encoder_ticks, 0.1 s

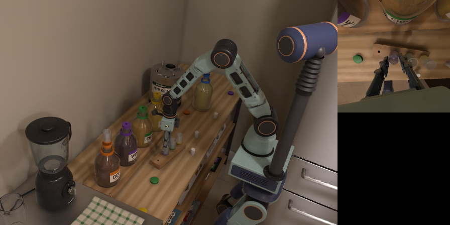R joints -22 34 -15 117 17 31 -20, 449 71 94, -1 0 -100, 26 -97 0, 34. Torso joints 404. Base. Camera -106 1317 1219, 34 -75 -56, -88 -47 9
1793,2437,1874,3383,2243,2402,1816,34,404,0,0,2048

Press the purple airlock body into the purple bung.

1787,2419,1867,3385,2236,2416,1822,26,404,0,0,2048
